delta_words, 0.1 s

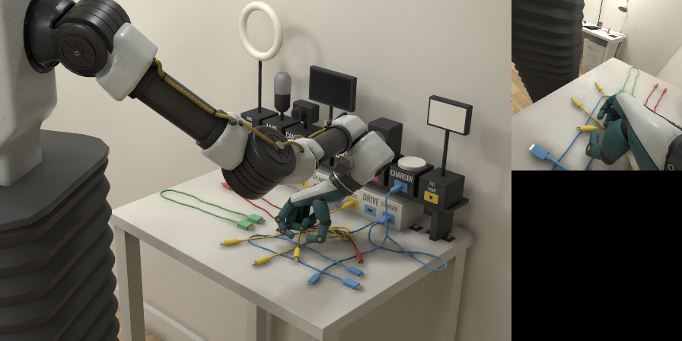R 92 781 1403, -18 92 -35, -88 0 47, 13, tips 17 27 107, 18 67 107, 7 44 74, -10 40 66, -21 39 59. Base. Camera 809, 0 41 91, 100 -1 0

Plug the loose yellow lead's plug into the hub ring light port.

R left 2 down 5 near 4 tipaway 1 ccw 4 tipright 1 close 4t500505498i500496498m500500499r500500500l500500499
